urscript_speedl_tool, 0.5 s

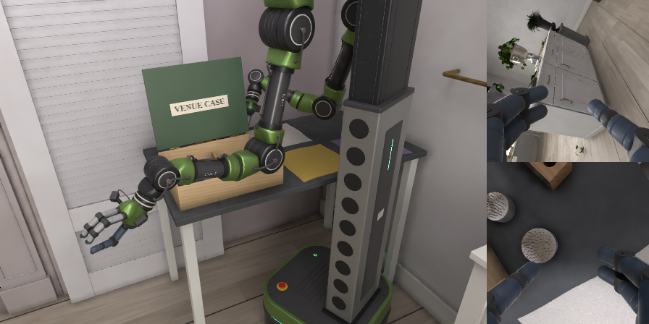R -22 648 1553, -28 96 -1, 5 2 100, 63, tips 0 -41 146, 12 40 147, -12 40 146. L -390 570 694, -68 21 -70, -8 93 36, 44, tips 0 31 146, 12 -30 147, -12 -30 146. Base. Camera 715, -2 46 89, 100 4 0

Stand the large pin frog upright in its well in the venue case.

speedl(in_tool([0.013, -0.056, 0.059, 0.07, -0.04, -0.18]), a=5) # right
rq_move(126) # right
set_thumb([0.000, 0.000, 0.000]) # right
set_index([0.000, 0.000, 0.000]) # right
set_middle([0.000, 0.000, 0.000]) # right
speedl(in_tool([0.000, 0.000, 0.000, 0.00, 0.00, 0.00]), a=5) # left
rq_move(165) # left
set_thumb([0.000, 0.000, 0.000]) # left
set_index([0.000, 0.000, 0.000]) # left
set_middle([0.000, 0.000, 0.000]) # left
set_base([0.000, 0.000, 0.000])
